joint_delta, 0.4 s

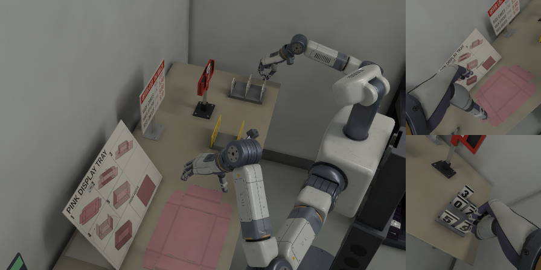R joints 21 77 -12 98 83 -62 -6, 533 -472 948, 4 1 -100, 96 28 4, 0, tips 15 39 124, 24 53 125, 6 53 125, -10 40 61, -21 39 56. L joints -3 92 53 123 98 -100 35, 368 385 1185, 0 0 -100, -100 0 0, 96, tips 15 12 123, 21 -106 124, 4 -106 125, -13 -107 122, -28 -104 102. Torso joints 646. Base. Camera -9 1149 2219, 33 -63 -70, -86 -50 4

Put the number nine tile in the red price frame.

R702453467493474327532501t501516493i497491496m500493496r500501495l500501497 L500500500499500501499500 B500500500
